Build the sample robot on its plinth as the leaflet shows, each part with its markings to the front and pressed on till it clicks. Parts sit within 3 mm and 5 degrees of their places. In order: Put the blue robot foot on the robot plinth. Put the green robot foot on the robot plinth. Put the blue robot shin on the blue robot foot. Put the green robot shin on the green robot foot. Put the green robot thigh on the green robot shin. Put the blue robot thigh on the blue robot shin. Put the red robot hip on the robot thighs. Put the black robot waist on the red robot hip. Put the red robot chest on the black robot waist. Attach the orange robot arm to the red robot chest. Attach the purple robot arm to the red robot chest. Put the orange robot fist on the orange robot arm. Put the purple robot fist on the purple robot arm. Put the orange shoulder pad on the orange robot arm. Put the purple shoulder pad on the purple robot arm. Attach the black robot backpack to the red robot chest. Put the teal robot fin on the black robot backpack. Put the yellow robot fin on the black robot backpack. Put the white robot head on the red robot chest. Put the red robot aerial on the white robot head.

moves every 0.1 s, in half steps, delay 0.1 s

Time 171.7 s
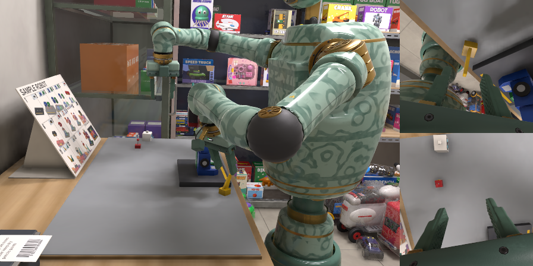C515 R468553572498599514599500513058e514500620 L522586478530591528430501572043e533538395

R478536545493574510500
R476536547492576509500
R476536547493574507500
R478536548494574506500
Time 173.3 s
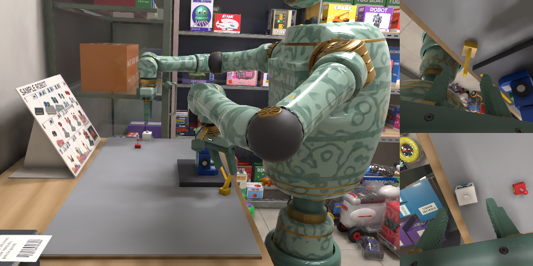C515 R452579603500600499498499400058e520523627 L522586477530591528430501572043e533538395

L501510501
L503522500
L501536499
L501546499501498501500
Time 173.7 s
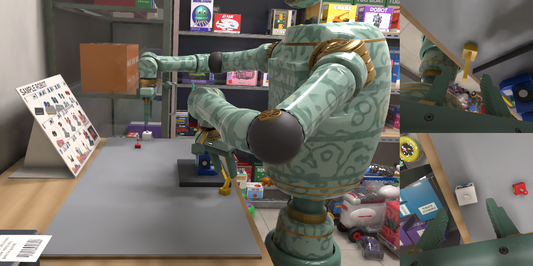C515 R452579603499600499499499400058e520523627 L523589478530591528430501572043e533539395

L501546501
L500542500
L500532500
L501520499500500500460
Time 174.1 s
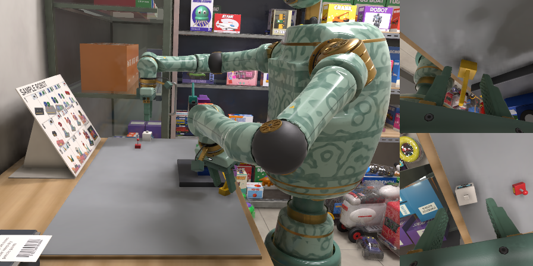C515 R452579603499600499499499400058e520523627 L523599478530591529430501571043e535544396

L501510499500500500460
L500504500500500500464
hold
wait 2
L500488500
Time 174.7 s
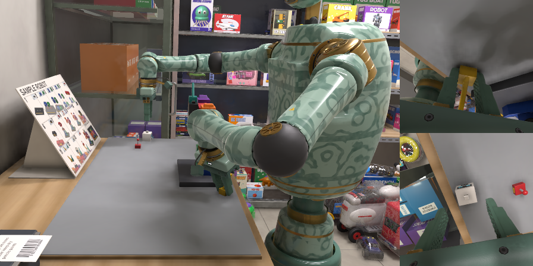C515 R452579603499600499499499400058e520523627 L523601477530591529430501571023e536545396

L500474500
L501452501
L501432501
L500416500
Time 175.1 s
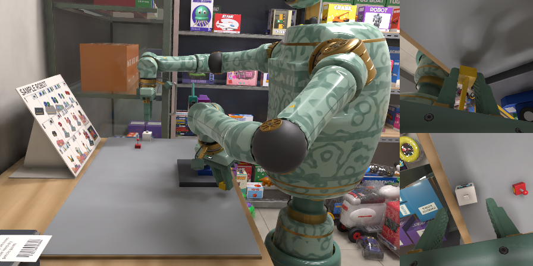C515 R452579603499600499499499400058e520523627 L523595478530591529430500571023e535542395

L500404500500500500500
L501400501500502500500
L500400503500506500500
L496400507499514504500
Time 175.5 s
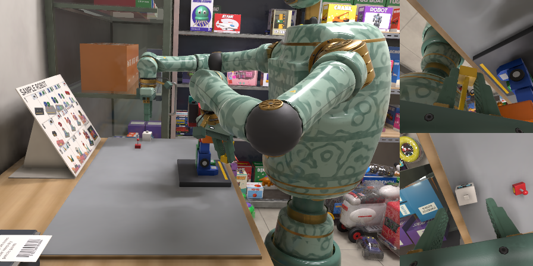C515 R452579603499600499499499400058e520523627 L522575478529591529430500571023e531534395

L493402513500524508500
L487402518499536513500
L483400523497546514500
L482404524497552514500
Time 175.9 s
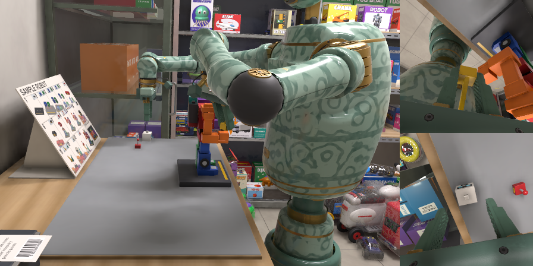C515 R452579603499600499499499400058e520523627 L520553480527593523444496583023e522521400

L480408526497556514500
L480426526496554513500
L480444526496556513500
L480470526494556511500
